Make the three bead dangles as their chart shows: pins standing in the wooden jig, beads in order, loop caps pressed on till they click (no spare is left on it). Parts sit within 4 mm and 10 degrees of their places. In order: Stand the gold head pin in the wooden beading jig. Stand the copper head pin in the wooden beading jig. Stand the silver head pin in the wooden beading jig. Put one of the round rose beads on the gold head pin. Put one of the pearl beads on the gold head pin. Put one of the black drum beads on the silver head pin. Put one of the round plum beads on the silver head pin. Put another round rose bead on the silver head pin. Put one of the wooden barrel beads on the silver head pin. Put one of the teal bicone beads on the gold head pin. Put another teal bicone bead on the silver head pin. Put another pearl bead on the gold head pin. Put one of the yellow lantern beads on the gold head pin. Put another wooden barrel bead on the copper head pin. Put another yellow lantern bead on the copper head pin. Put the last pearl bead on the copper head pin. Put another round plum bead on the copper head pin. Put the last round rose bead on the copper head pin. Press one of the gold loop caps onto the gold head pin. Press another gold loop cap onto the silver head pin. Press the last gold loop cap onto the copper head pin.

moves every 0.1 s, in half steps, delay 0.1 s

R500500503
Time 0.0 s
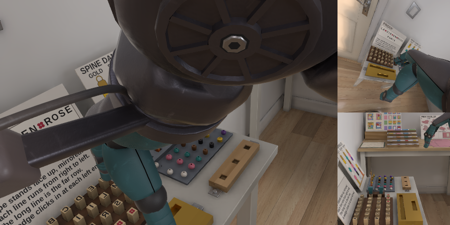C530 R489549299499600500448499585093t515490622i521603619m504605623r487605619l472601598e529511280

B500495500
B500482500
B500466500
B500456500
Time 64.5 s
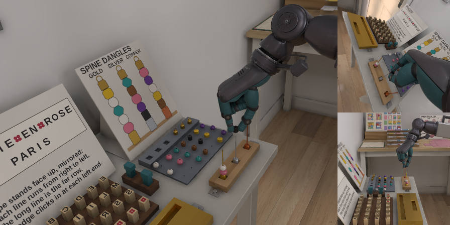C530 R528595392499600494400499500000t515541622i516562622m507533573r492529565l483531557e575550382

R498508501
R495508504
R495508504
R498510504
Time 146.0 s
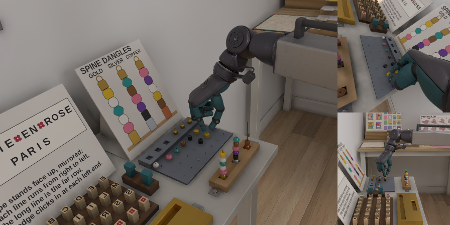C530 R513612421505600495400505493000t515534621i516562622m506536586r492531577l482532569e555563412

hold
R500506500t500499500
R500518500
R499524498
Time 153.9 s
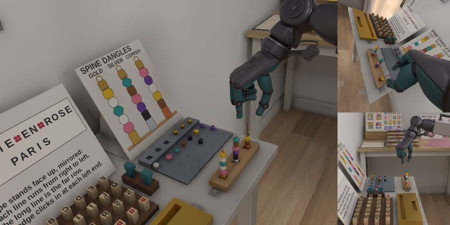C530 R536593403503600496400502493013t515526622i515570623m506536586r491531578l482532568e579547393

R501500502m500500501
hold
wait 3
R473502497500494500500t500504500i500495500
R442506493500486500500t501506499i501491499m500500499l501501500
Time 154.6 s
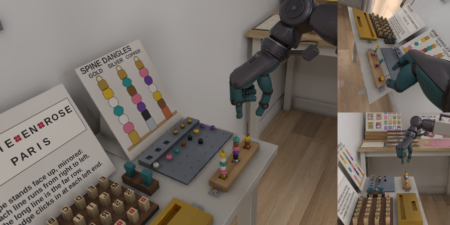C530 R536593403503600497400502492013t515526622i515570623m507536587r491531578l482532570e577547393

R417512489500476500500t500502500i500496500m499500500
R408516486500472500500t500503499i500497499
R406522488503468500500t499500500i500502500l500500501
R409528488503466500500
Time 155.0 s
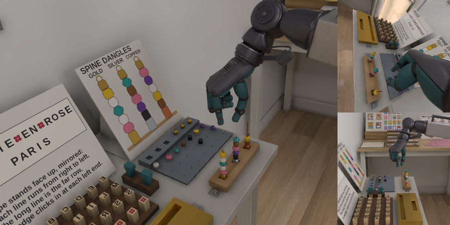C530 R521595401504600497403503478006t515530622i515564622m506536587r491531578l482532570e563549396

R412530488501464502500m501500500
R410530487500464500500
R413530487500466500500
R410532487501466502500
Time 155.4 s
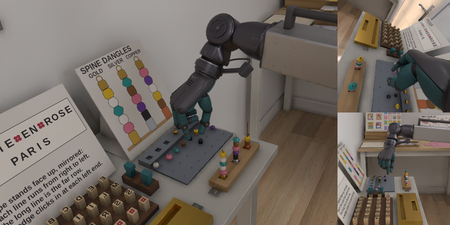C530 R502601398505600500411504454006t515530622i516565622m506536587r491531578l482532571e542553399

R417528489501472502500
R428528491501480502500
R450530493501486502500
R473532497500490500500
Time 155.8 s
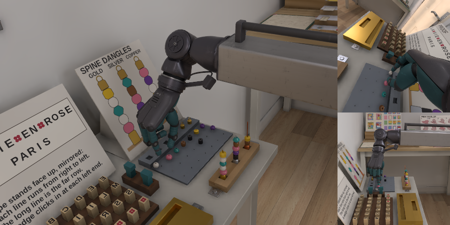C530 R483609395505600502424505436006t515530622i516565622m507536587r491531578l482532571e519560401

R490522500500494500500
hold
R503498500
hold
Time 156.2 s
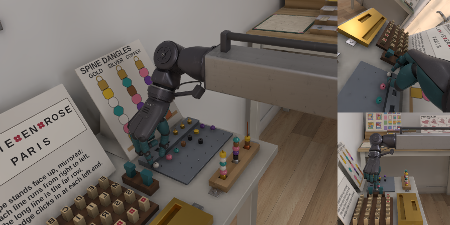C530 R480612395505600502426505433006t515530622i516565622m507536587r491531578l482532571e516563402

hold
hold
R500512500500498500500
R498522501500494500500
R498522501
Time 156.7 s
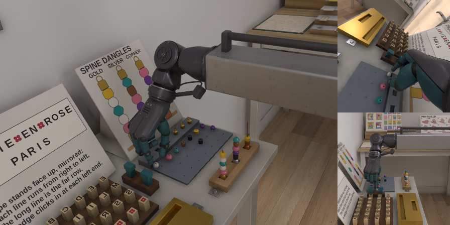C530 R480614395505600502427505432006t515530622i516565622m507536587r491531578l482532571e516565402

R500516500
hold
R501502502
R501500502
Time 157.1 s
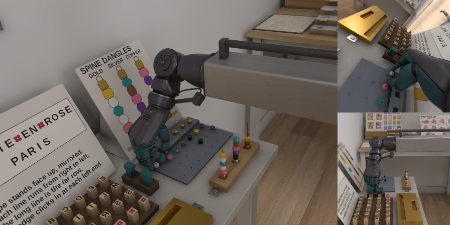C530 R480617394505600502428505431006t515530622i516565622m507536587r491531578l482532571e516567402

hold
Rt500501500i499503500
Rt501505500i499500500
hold
Ri500499500
Rt500504500i500499500
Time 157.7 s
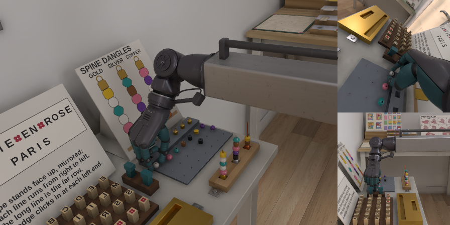C530 R480617395505600502428505431004t515533622i515566623m507536587r491531578l482532571e516567402

Ri500499500
Rt500504500
Rt500504500i500498500
Rt500504500
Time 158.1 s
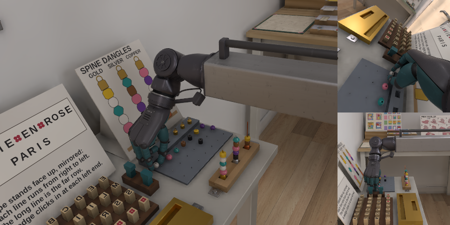C530 R480617395505600502428505431000t515536622i515565623m507536587r491531578l482532571e516566402

Rt499504500i500498500
Rt500505500i501496500
Rt500505499i501495499
Rt500503499i500499500
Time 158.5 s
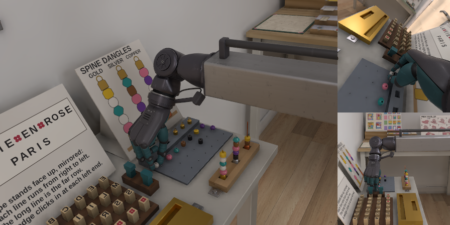C530 R480616395505600502428505431000t515538623i516562622m507536587r491531578l482532571e516566402

Rt500508497i500495499m500499498r500499498l501500499
Rt501510495i501492498m500498496r500499496l502499496
Rt501510496m500498496
Rm500498496r500499496l502499496
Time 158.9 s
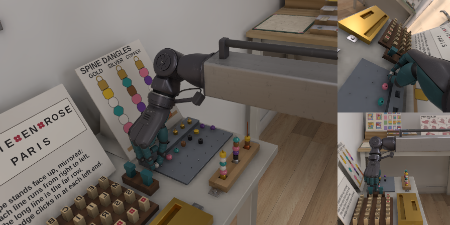C530 R480617394505600502428505431000t515539622i516562622m507536585r492530575l483531567e516566402

Rm500498496r500499496l502499496
Rm500498496r500499496l501499496
R501500502m500498496r500499496l501499496
R501494502m500498496r500499496
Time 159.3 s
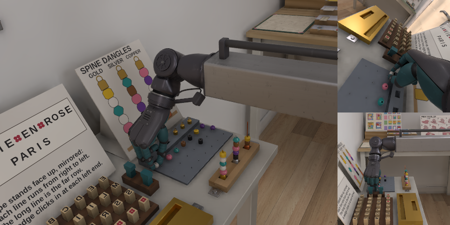C530 R480617394505600502428505431000t515539622i516562622m506534582r492529572l483530563e516566402

R501486502m500499496r500499496l501500498
R505472504498506501500m500499496r500499496
R514460505498512501500m500499496r500500496l500501499
R537458510500514500500m501499496l500501499
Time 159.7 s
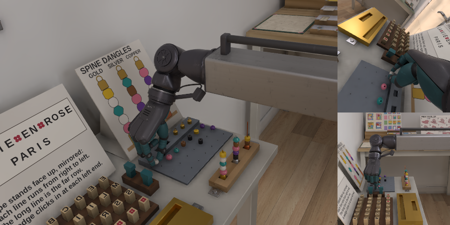C530 R481612395505600502425505434000t515539622i516562622m506533578r492528568l484530559e518562402

R565460514499516498500m501499496r500500497
R586462518497520500500m500499496r500500497l500501499
R596460521497524500500m500499496
R598458522499526498500
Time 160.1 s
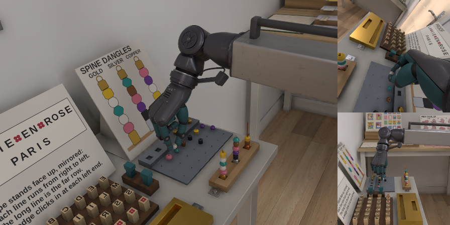C530 R497604398505600500416504445000t515539622i516562622m507533574r492529566l483531557e536555402

R598458522498528497500m500500497r500501498
R599458523498530497500
R599462523498530497500
R598470522499524498500
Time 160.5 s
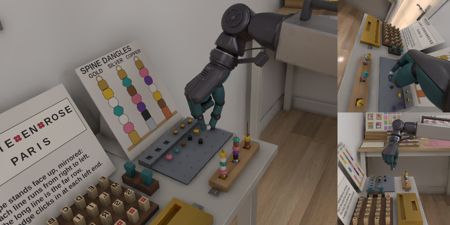C530 R518595402506600497407504464000t515539622i516562622m507533571r492529565l483531557e558548401

R592482519499516498500
R576494518499510498500
R558500514
R532504509
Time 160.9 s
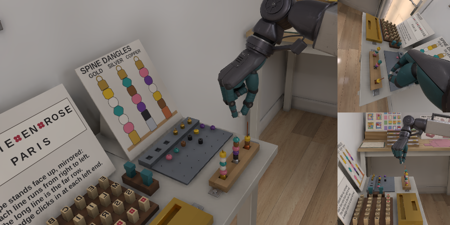C530 R533593405505600496404504473000t515539622i516562622m507533571r492529565l483531557e571547400

hold
R501500502
hold
hold
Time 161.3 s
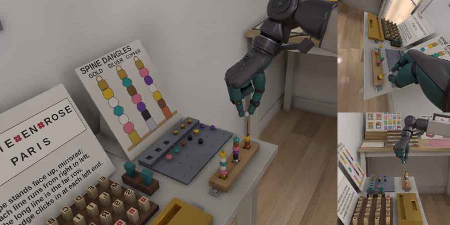C530 R536593406506600496404505472000t515539622i516562622m507533571r492529565l483531557e574547401

R503502498
R507506492501500502500
R507506490502500503500
R507506490
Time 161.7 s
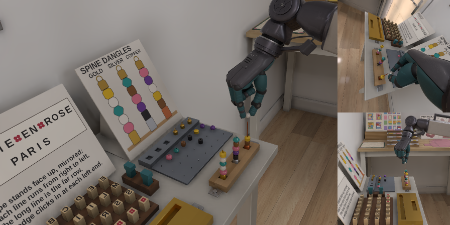C530 R536594404505600497404504472000t515539622i516562622m507533571r492529565l483531557e576548399

R502508493
R497508500
R495508504
R495508504
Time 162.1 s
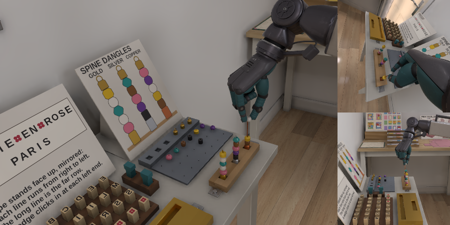C530 R536596403505600497404504472000t515539622i516562622m507533571r492529565l483531557e576549398

R500510503
R501514502
R503526500
R503536500
